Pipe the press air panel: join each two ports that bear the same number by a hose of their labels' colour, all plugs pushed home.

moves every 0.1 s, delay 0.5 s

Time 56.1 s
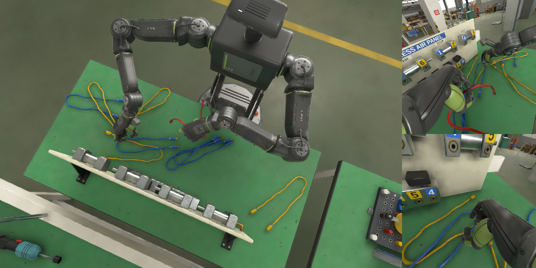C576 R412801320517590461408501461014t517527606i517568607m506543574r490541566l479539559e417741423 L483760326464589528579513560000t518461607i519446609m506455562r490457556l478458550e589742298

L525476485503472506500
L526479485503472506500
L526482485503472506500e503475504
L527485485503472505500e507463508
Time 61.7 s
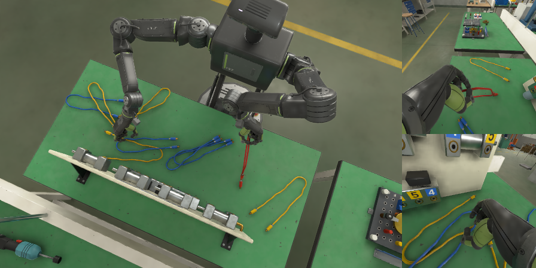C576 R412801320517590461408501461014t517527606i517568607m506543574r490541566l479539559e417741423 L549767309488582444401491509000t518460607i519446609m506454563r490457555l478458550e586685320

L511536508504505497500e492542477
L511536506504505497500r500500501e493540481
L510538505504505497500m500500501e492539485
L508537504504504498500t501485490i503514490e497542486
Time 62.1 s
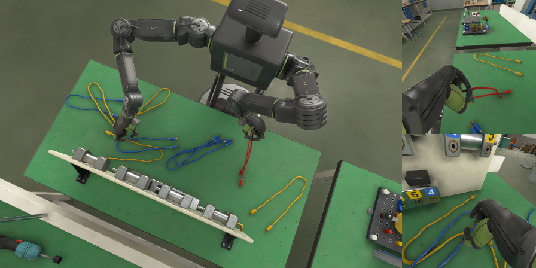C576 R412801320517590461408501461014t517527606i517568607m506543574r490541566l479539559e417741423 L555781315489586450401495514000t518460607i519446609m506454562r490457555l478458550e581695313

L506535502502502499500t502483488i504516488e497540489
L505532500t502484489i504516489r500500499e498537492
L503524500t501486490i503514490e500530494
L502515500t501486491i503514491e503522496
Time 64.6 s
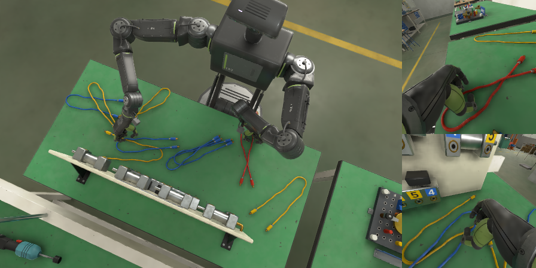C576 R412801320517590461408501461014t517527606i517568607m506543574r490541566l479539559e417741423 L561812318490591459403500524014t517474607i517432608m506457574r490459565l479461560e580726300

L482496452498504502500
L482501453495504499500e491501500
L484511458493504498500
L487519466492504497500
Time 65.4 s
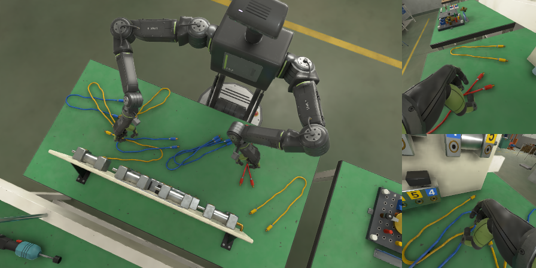C576 R412801320517590461408501461014t517527606i517568607m506543574r490541566l479539559e417741423 L547799283481589459405494532014t517474607i517432608m506457574r490459566l479461560e593717300

hold
hold
hold
L504504500503500499500
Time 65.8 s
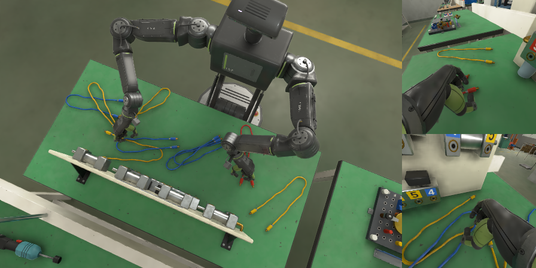C576 R412802320517590461408501461014t517527606i517568607m506543574r490541566l479539559e417741423 L544807275483587454406500535014t517474607i517432608m506457574r490459566l479461560e588722300

L507508498506500498500
L508510497507500498500
L507510497507500498500e507511497
L504511499505500498500e504514497
L502511500e500513498
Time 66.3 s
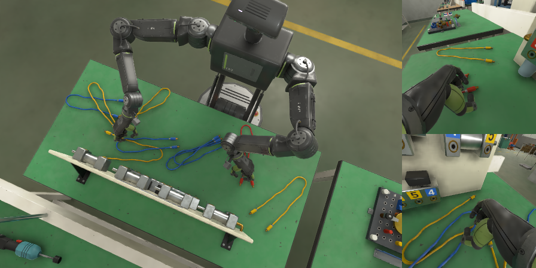C576 R412801320517590461408501461014t517527606i517568607m506543574r490541566l479539559e417741423 L544807275483587454406500535014t517474607i517432608m506457574r490459566l479461560e588723299

L501510501e498510499
L501507501e499508499
L502503500
L502500500
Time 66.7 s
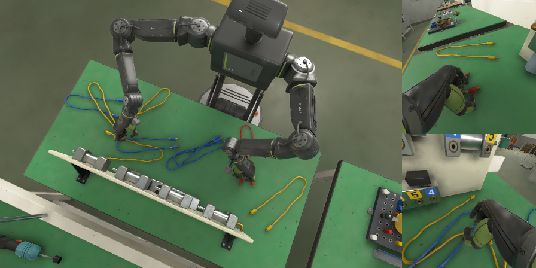C576 R412801320517590461408501461014t517527606i517568607m506543574r490541566l479539559e417741423 L546812274486592463406499535014t517474607i517432608m506457574r490459566l479461560e590727298

hold
hold
L501500500t500495500i500505500
L501501499
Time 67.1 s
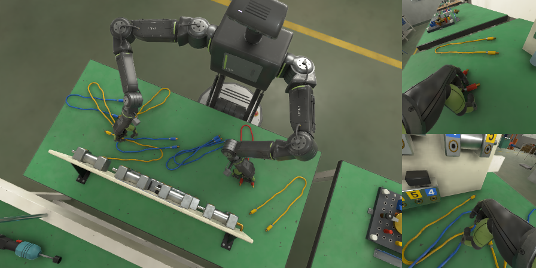C576 R412801320517590461408501461014t517527606i517568607m506543574r490541566l479539559e417741423 L546816274486592464406500535014t517474607i517432608m506457574r490459566l479461560e590730298

Li501505500
L502500500t500498500i500505500
L502500500i500505500
Lt500498500i501505500
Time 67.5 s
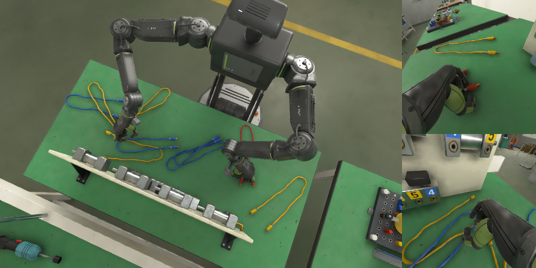C576 R412801320517590461408501461014t517527606i517568607m506543574r490541566l479539559e417741423 L547817274486592464406500535014t517474607i517433608m506457574r490459566l479461560e590730298

Lt500497500i501505500
Lt500498500i500501500
Lt501491496i502509495m500500498r500500499l500500499
Lt502481489i504518488m500500497r500500497l501500497
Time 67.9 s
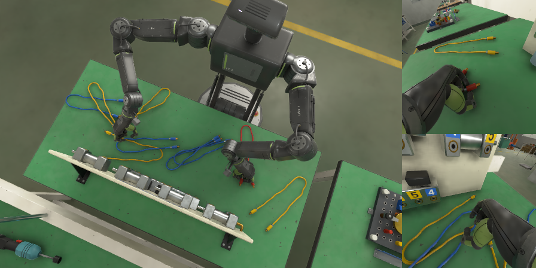C576 R412801320517590461408501461014t517527606i517568607m506543574r490541566l479539559e417741423 L547817273486592464406500535006t517469607i518439608m506457574r490459566l479461560e590730298

Lt503479487i504520486m500500497
Lt502483491i503516490m500500497r500500497l501499497
Lt501488494i502512493m500500497r500500497l501499497
Lt501489495i502511494m500500497
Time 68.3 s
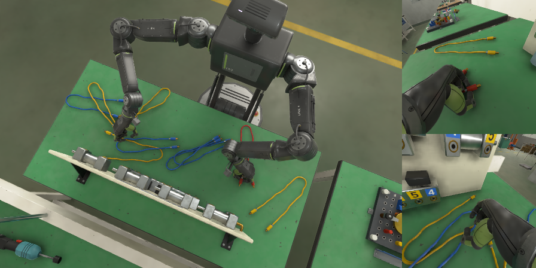C576 R412801320517590461408501461014t517527606i517568607m506543574r490541566l479539559e417741423 L547817273486592464406500535003t518468607i518442609m507457574r490459566l479461560e590730298

Li501512493m500500497r500500497l500500498
Lm500500497l500500498
Lm500500497r500499497l500500498
hold
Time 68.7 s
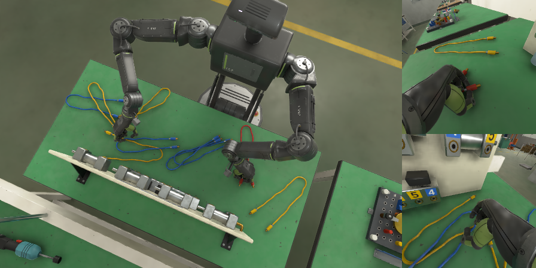C576 R412801320517590461408501461014t517527606i517568607m506543574r490541566l479539559e417741423 L547817273486592464406500535000t518466606i519444608m507457570r490459562l479461556e590730298

L501496500m500499498l500499498
L501491500m500499498r499499499
L498481497502500505500
L492470492507501513500
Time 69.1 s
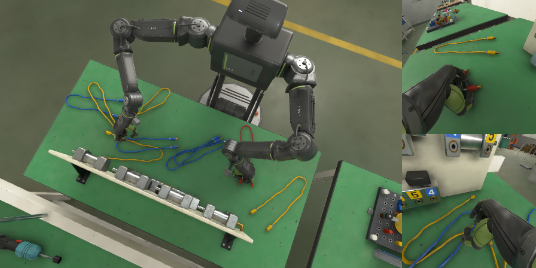C576 R412801320517590461408501461014t517527606i517568607m506543574r490541566l479539559e417741423 L547817273486592464406500535001t517466606i521444608m507457566r490459559l479460553e590730298

L482470485510501518500m500499499r500499499l500499500
L470482477510501519500
L459494479508501519500t503487493i500513492
L452498492506501518500t503485492i500515491
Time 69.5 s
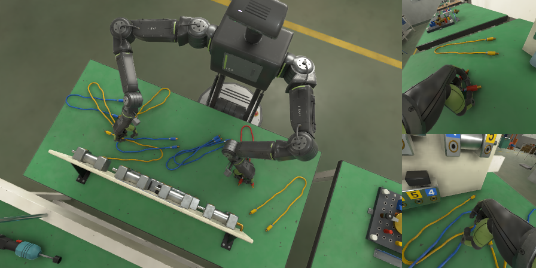C576 R412802320518590461408501461014t517527606i517568607m506543574r490541566l479539559e417741423 L547815273486592464406499535001t517466606i522444608m507456564r490458557l479459551e592728298

L449497506504501517500t504482490i502517489
L450496516503502516500t503480488i504519487
L453497518502501512500t504478486i505521485e475506501
L456499514501500506500t503480488i504519487e466503504
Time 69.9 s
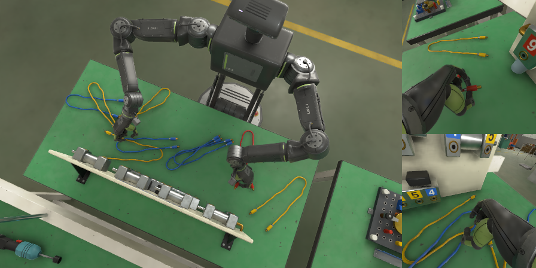C576 R412801320517590461408501461014t517527606i517568607m506543574r490541566l479539559e417741423 L535805266462589477411471534001t516466606i521444608m507455563r490457556l478458551e598726298

L463500507t503484491i503516490m500500499r500499499l500499499e466505505
L476503500t502489494i502512493
L489503496
L497502497t503488494
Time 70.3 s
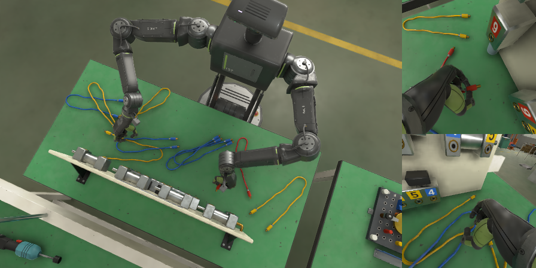C576 R412802320518590461408501461014t517527606i517568607m506543574r490541566l479539559e417741424 L513804269441579483421448533001t516466606i519444608m507455563r490457556l478458551e590730298

L501499498t503488494i498512493m500500501
hold
hold
hold
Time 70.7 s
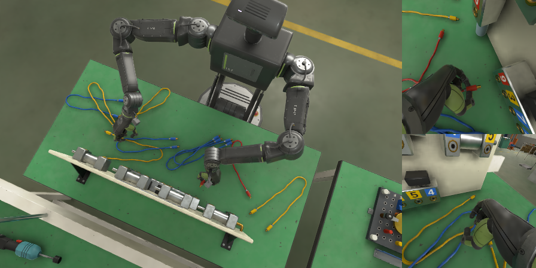C576 R412802320518590461408501461014t517527606i517568607m506543574r490541566l479539559e417741423 L498805271439578484422446532001t516466606i522444608m507455562r490456555l478457550e579732300

hold
hold
L500497493502495499500
L498496486505489498500
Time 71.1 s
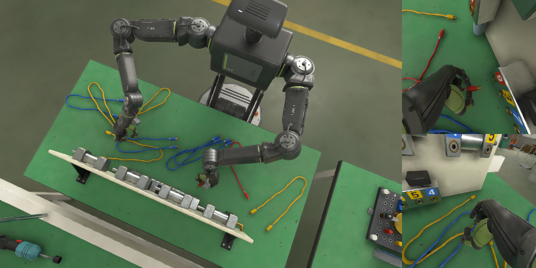C576 R412801320517590461408501461014t517527606i517568607m506543574r490541566l479539559e417741423 L498805270439577484423446532001t516466606i520444608m507455562r490456555l478457550e579733300

L495497485506487498500
L493497486505488498500
L494497489503493498500
L497498491
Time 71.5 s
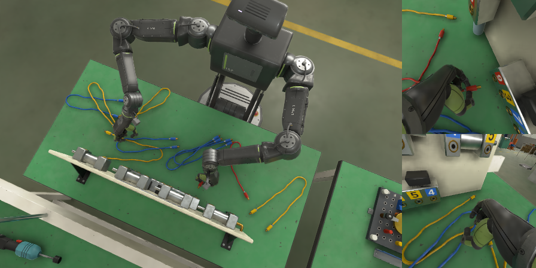C576 R412801320517590461408501461014t517527606i517568607m506543574r490541566l479539559e417741423 L498805270439578483422446532002t516466606i519444608m507455563r490456555l478457550e578733300

L499499492
L498499493
L499499496
Lt503487493i502514492l501501501
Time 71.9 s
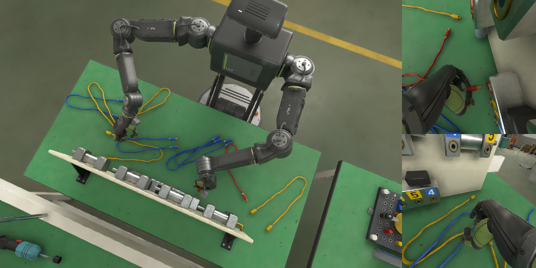C576 R412802320517590461408501461014t517527606i517568607m506543574r490541566l479539559e417741423 L495804263445581479416447513002t516466606i519444608m507455563r490456555l478457550e569735303

Lt504484492i503516490
Lt504482490i503518488
L501498498t505480488i504520486
Lt506477485i505522483
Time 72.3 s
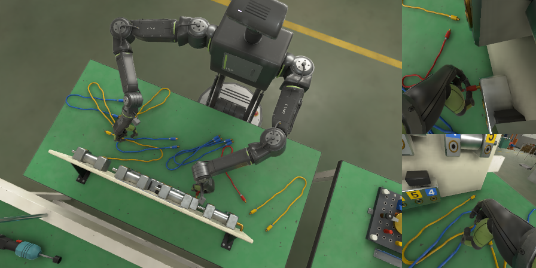C576 R412801320517590461408501461014t517527606i517568607m506543574r490541566l479539559e417741423 L494804260446582480416447512001t515466606i519443608m507455563r490456555l478457550e566737304

L501498497t506476484i505523482
L501498496500499500500i505523483
L501498495500498500500t506476485
L499498494501498500500
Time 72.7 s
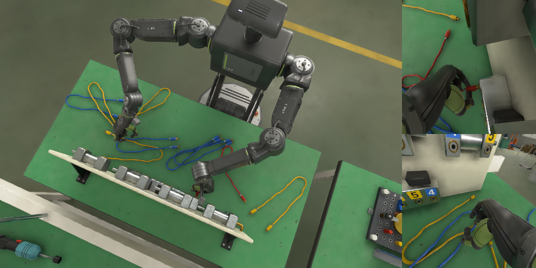C576 R412801320517590461408501461014t517527606i517568607m506543574r490541566l479539559e417741423 L494804260446582480416447512001t515465606i519444608m507455563r490456555l478458551e566737304

L498498492501497500500
L497497491501497500500
L497496490501497500500
L496497489501498500500
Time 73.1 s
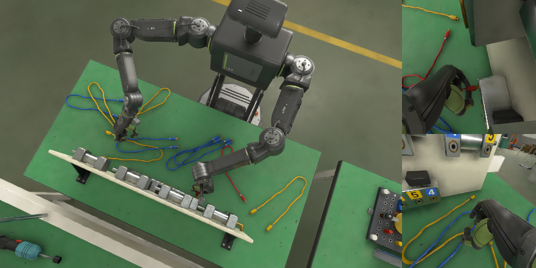C576 R412801321517590461408501461014t517527606i517568607m506543574r490541566l479539559e417741423 L494804259446582479416447511001t514465606i519444608m507455563r490456555l478458551e565737304

L496497488500498500500
hold
L498497492e492506505
hold
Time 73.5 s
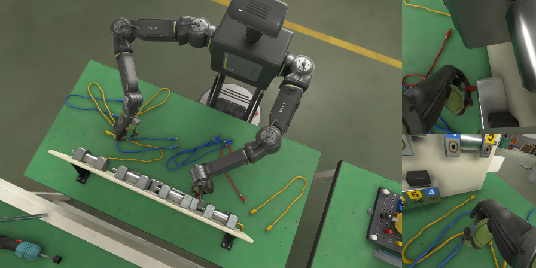C576 R412801321517590461408501461014t517527606i517568607m506543574r490541566l479539559e417741423 L493804258448583479415448506000t513464605i519443608m507455563r490456555l478458551e561739306

hold
hold
L500497496498503501500
L502498501496506502500
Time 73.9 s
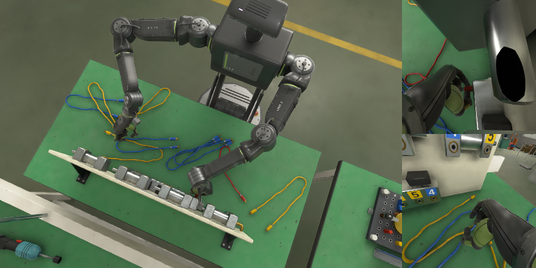C576 R412801321517590461408501461014t517527606i517568607m506543574r490541566l479539559e417741423 L493804257449583479414448504000t512463605i519443608m507455563r490456556l478458551e558741307

L502498503496505502500
L502498504498504501500
hold
hold
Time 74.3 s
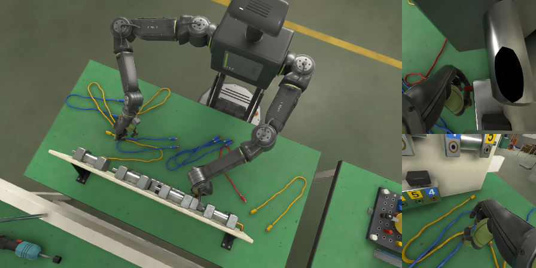C576 R412801321517590461408501461014t517527606i517568607m506543574r490541566l479539559e417741423 L493804257449583479415448504000t511463605i519443608m507455563r490456556l478458551e560741306

L501498501r500501500
L500498500t505484490i503516489m500501503r500502502l500501501
Lt504497498i500502496m500502507r500501503l500501503
L501498501t503508502i498491500m500501506r500502508l501503506
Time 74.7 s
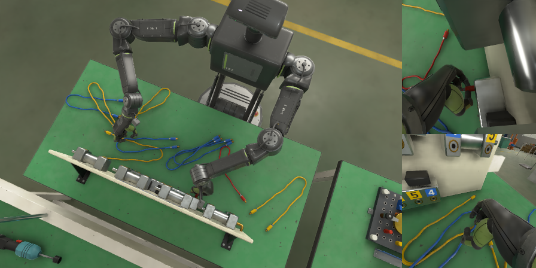C576 R412802320518590461408501461014t517527606i517568607m506543574r490541566l479539559e417740423 L493804258446581479416447512000t514464605i519443608m507455563r490456555l478458551e565739304

L504497505t503509502i498489500m500501508r500501505l501502507
L509493510499499499500t503511502i499490500m500500502
L517483517497494495500t501504500i500496500m500500504r500500502
L526474521494488491500
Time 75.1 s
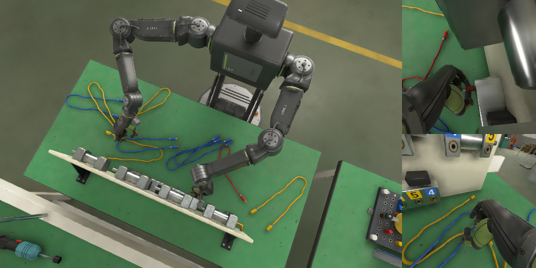C576 R412801320517590461408501461014t517527606i517568607m506543574r490541566l479539559e417740423 L493804258446581480416447512000t514464605i519443608m507456564r490458557l478459552e565739304

L538477514493485487500i500501500r500500502
L548485502493484485500r500500502
L553494495495484484500
L554500492496483484500r500501501
